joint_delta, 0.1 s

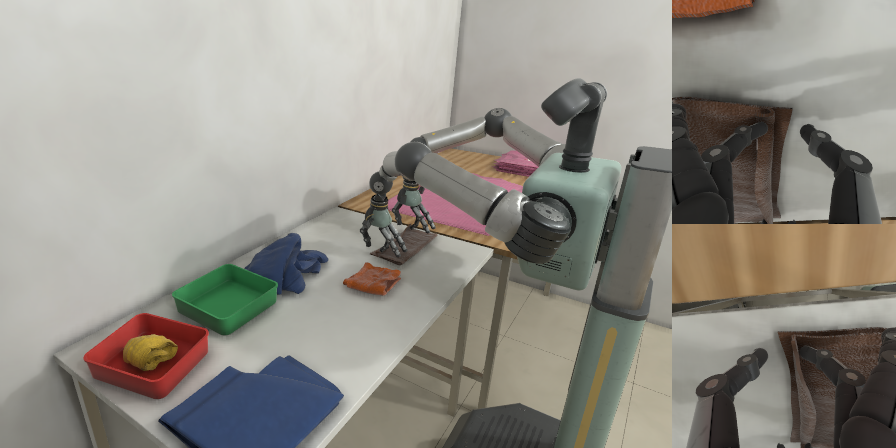R joints 111 33 -125 85 -66 17 -37, 620 -258 33, 6 0 -100, -100 3 -6, 37, tips 0 -28 145, 23 102 129, 0 26 146, -23 102 129. L joints 108 -6 -125 64 -62 29 -19, 623 -31 32, 5 0 -100, 100 -4 5, 37, tips 0 28 145, 23 -102 129, 0 -27 146, -23 -102 129. Torso joints 617. Base. Camera -90 1233 764, 52 -75 -41, -82 -57 0

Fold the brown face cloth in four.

R496491499480501506491501t500500500i500500500m500500500r500500500 L496491492475500511488499t500500500i500500500m500500500r500500500 B500500500
